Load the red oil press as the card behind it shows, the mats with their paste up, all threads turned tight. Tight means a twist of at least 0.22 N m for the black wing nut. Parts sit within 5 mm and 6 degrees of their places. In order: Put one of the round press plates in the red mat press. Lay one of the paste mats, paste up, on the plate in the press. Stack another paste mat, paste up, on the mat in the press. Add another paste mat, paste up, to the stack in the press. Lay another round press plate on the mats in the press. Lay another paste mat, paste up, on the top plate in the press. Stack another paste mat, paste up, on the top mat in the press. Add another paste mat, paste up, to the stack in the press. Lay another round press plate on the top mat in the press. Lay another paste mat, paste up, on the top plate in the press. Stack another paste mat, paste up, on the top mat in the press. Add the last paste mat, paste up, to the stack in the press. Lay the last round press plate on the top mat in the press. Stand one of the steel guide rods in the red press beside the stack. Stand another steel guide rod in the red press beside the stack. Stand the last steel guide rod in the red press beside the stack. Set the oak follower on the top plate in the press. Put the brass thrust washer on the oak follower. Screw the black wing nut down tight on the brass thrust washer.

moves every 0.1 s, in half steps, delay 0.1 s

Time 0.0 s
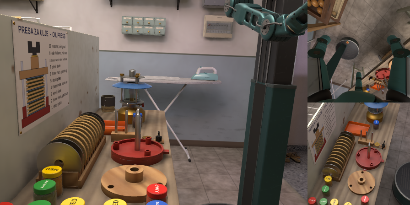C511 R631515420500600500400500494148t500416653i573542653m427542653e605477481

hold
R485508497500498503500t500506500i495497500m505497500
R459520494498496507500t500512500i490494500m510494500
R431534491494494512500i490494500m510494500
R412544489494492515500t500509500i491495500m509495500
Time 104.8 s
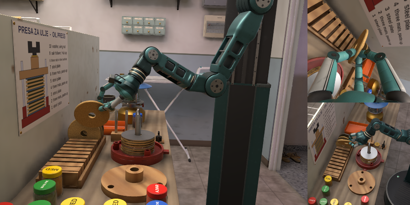C511 R460549481423560522484449584004t500483653i506504649m494503652e559531499

R555484489537490501500
R556484493538492503500
R559486497537492504500
R560488498537492504500
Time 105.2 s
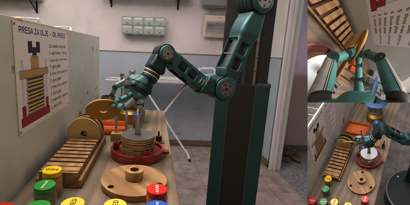C511 R470546480421553531481431569004t500483653i506504649m494503652e567533497

R560490501537492504500
R558494502537492504500
R559498504537490504500
R559500504538490506500
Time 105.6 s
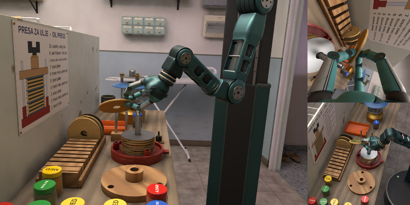C511 R483544481417541537479415548004t500483653i506504649m494503652e577536498

R561502505538490506500
R561506505538490506500
R559508507535490505500
R553510506532492505500
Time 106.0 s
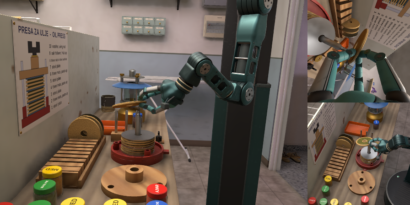C511 R495545482413528540480405522004t500483653i506504649m494503652e588538503

R545508508527492504500
R527506504517496502500
R510502502
hold
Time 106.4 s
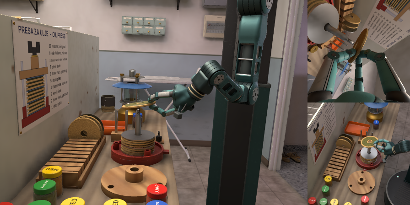C511 R501546483411521540481402509004t500483653i506504649m494503652e592538507

hold
hold
R500520500
R497542500497500497500
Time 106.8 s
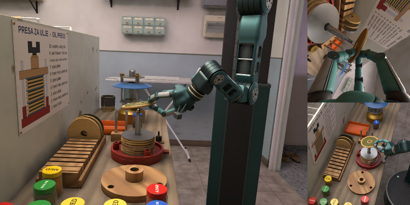C511 R501547483411521540481402509004t500483653i506504649m494503652e592538507

R497558500497500493500
R496560501494500489500
R497562500496498488500
R498560501496498488500t500513494i491495494m513493491
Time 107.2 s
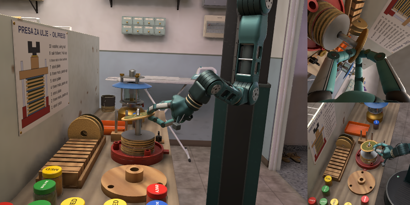C511 R500560483413528539475404512004t500483653i506504649m494503652e593538508

R498552501495500491500t500504498i497498498m505497497
R497540503494500489500t500499500i501500500m499500500
R496526501492500483500t500499500i501501500m499501500
R494516502490500478500t500499500i502501500m498501500
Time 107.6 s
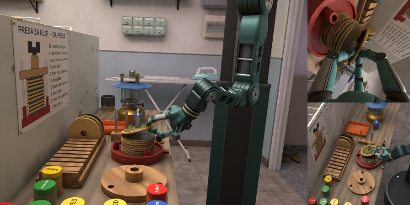C511 R500569483416539538465408517008t500481653i508504650m493504652e592538507

R494508502492500483500t500498500i502501500m498501500
Rt500496500i505503501m495503500
Rt500497499i506504502m490506500
Rt500498499i506504502m492505500
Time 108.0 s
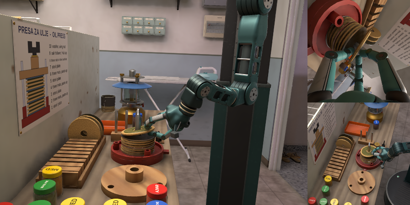C511 R499570484418545537460411519016t500477653i511507650m489507652e591538506

Ri505503502
R500502500498500491500t500500499m498501501
R498508501491500479500
R509508495490500478500t500501499
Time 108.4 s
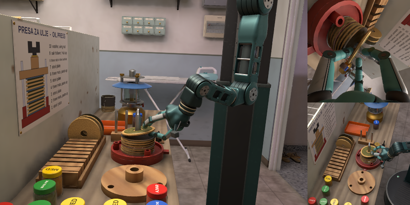C511 R499571484421551535454414521025t500476652i516509652m483510653e589538505

R528504487493500485500t500499500
R537486483492502493500t500502499i497498499m504498498
R534466485486506498500t500507498i491495496m510494495
R515448493476510502500t500513495i484491491m516491491
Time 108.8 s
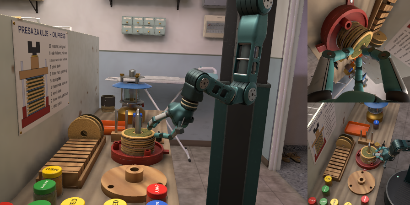C511 R505568481426558532449419528019t500478651i514508651m486508651e590538505

R493438501468514502500t500513494i484491490m516491490
R469432507465518505500t500499503i508505504m492505504
R453430512465518505500t500494505
R441436516465518505500
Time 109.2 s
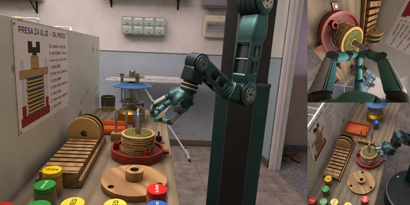C511 R501555482427564526455427552013t500483651i512507650m488507650e586538503

R434444520465520505500
R426458523465520505500
R420476525466520502500
R418496529464520500500
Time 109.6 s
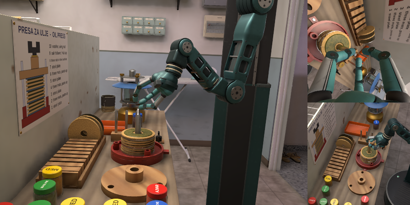C511 R484546487430569519467445576022t500481653i517510653m483510652e573535502

R421510533464520500500
R427524530466520502500
R431534529467520503500
R434542527467520503500
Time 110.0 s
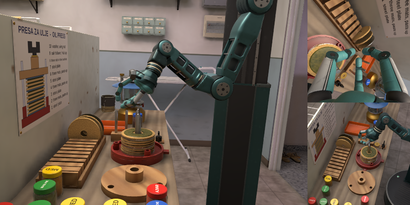C511 R471551492431572513478463590022t500481653i517510653m483510652e565533505

R436548526465520505500
R439554520465520505500
R441558516465520505500
R448554511468518505500
